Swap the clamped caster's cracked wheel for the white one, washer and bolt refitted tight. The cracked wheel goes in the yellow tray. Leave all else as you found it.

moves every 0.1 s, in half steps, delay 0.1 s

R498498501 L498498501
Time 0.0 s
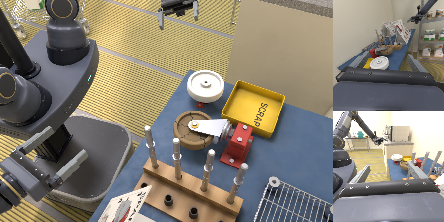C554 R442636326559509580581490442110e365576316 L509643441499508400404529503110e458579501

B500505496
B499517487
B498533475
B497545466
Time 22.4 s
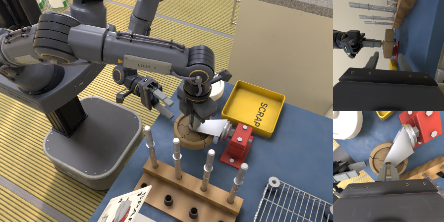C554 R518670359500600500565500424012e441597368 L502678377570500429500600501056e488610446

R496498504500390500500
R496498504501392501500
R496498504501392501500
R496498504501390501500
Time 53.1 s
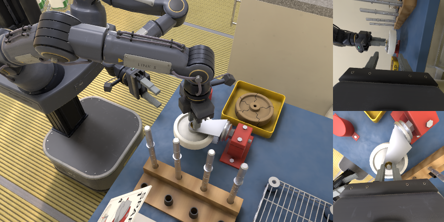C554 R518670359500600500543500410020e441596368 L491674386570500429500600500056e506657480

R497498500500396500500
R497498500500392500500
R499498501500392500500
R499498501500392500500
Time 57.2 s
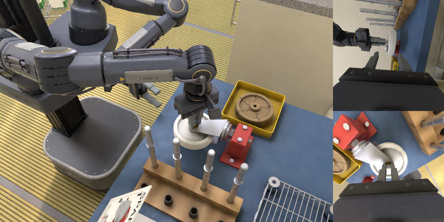C554 R518670359500600500407500462012e439609356 L491674386570500429500600500056e506657480

R496500502500608500500
R496500502500610500500e503496506
R496500502500606500500
R496500502500608500500
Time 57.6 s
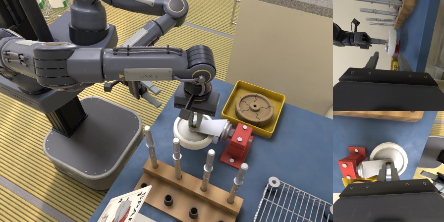C554 R518670359500600500409500541012e439606357 L491674386570500429500600500056e506657480

R496500502500608500500
R496500502500610500500e503496506
R494500503501610501500
R494500503501608501500
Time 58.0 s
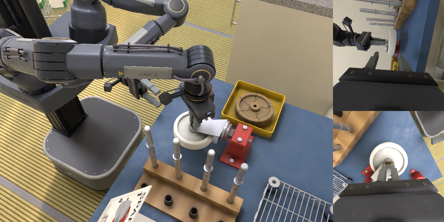C554 R518670359501600500466500594012e439604359 L491674386570500429500600500056e506657480

R494500503501608501500
R494500503501608501500
R494500503501608501500e504498507
R494500503501608501500
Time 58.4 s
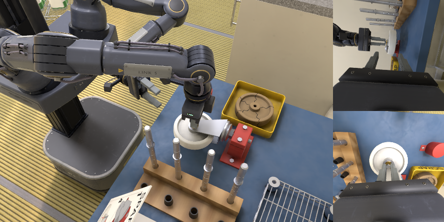C554 R518670359501600500536500593012e439602361 L491674386570500429500600500056e506657480

R494500503501608501500
R494500503501606501500
R496500504501608501500
R496500504501608501500e503500508
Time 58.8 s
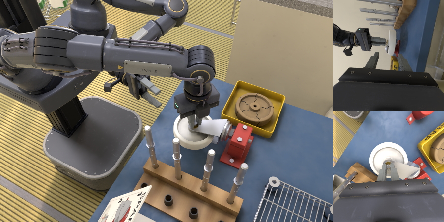C554 R518670359500600500596500530012e440600363 L491674386570500429500600500056e506657480

R496500504500608500500
R496500504500606500500
R496500504500608500500
R496500504500608500500
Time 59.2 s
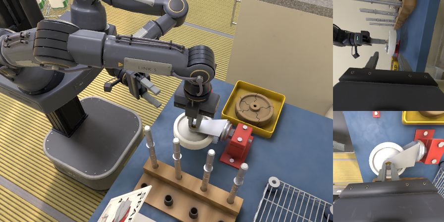C554 R518670359500600500588500452012e440598366 L491674386570500429500600500056e506657480

R496500504501600499500e502496507
R497498503501562499500
R497498503500522500500
hold
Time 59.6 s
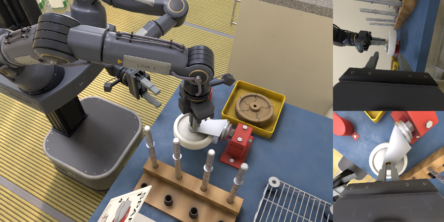C554 R518670359500600500541500409012e441597368 L491674386570500429500600500056e506657480

hold
R497498503501500501510
R497498503501500501508
hold
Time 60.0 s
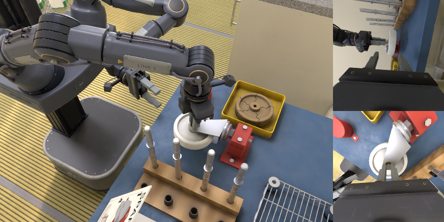C554 R518670359500600500537500407012e441597368 L491674386570500429500600500056e506657480

hold
hold
hold
R497500500500492500500
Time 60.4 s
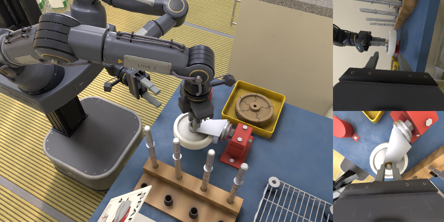C554 R518670359500600500537500407020e441597368 L491674386570500429500600500056e506657480

R497500500500456500500
R499498501499416499500
R499498501499398499500
R499498501500392500500
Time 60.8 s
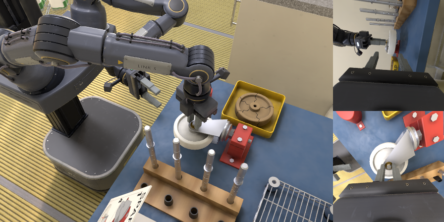C554 R518670359500600500572500430020e441597367 L491674386570500429500600500056e506657480

R497500500501390501500e501518484
R497500500500394500500
R497498500500392500500
R499496501500392500500
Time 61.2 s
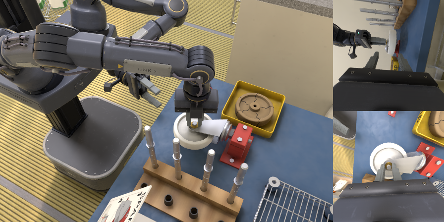C554 R518671359500600500600500505020e440599364 L491674386570500429500600500056e506656480

R499498501500394500500e501518487
R499498501500394500500
R497500500500392500500
R499500501500394500500
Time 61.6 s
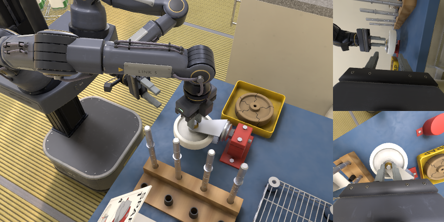C554 R518670359500600500566500575020e440602362 L491674386570500429500600500056e506657480

R499500501500392500500
R499498501500392500500
R497498500500394500500e500516489
R497498500500394500500
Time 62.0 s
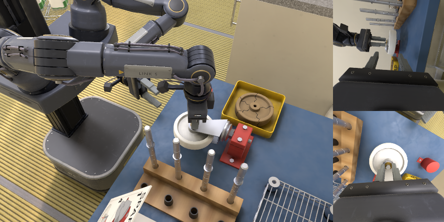C554 R518670359500600500491500600020e439603360 L491674386570500429500600500056e506657480

R499498501500394500500
R500498503500392500500
R499498501500392500500
R497498500500392500500e500516492
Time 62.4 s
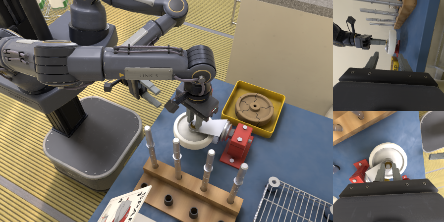C554 R518670359500600500422500563020e439606358 L491674386570500429500600500056e506657480

R497498500500394500500
R499500501500394500500
R499498501500392500500
R499498501501394499500
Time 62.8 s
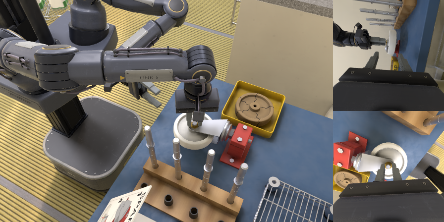C554 R518670359499600500400499497020e439608357 L491674386570500429500600500056e506657480

R499498501501394499500e500516492
R496500502499400499500
R497500500499438499500
R499498501500476500500
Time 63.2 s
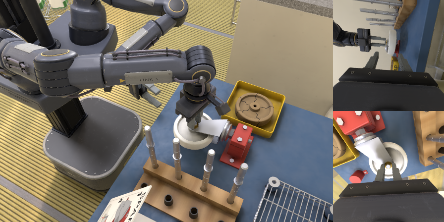C554 R517671359500600500435500424020e439610355 L491674386570500429500600500056e506657480

R499498501
hold
R499498501500502500480
R499498501
hold
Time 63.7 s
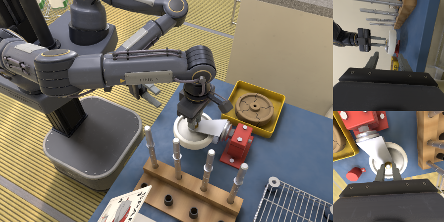C554 R518670359500600500438500421020e439610355 L491674386570500429500600500056e506657480

hold
hold
hold
R499498501499506499500
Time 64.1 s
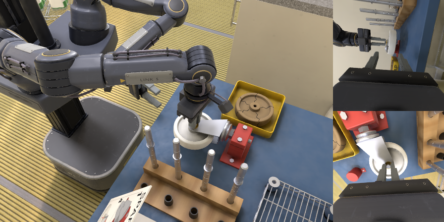C554 R518670359500600500438500422012e439610355 L491674386570500429500600500056e506657480

R499498501499544499500
R499498501500584500500
R497498500500602500500
R497498500500608500500e502498504
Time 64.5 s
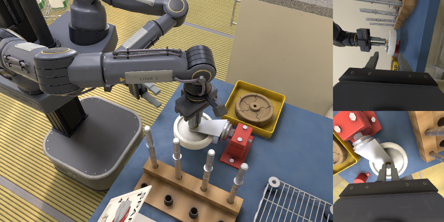C554 R518671359500600500417500445012e439609356 L491674386570500429500600500056e506657480

R497498500500608500500
R497498500500610500500
R496498502500610500500
R496498502500606500500
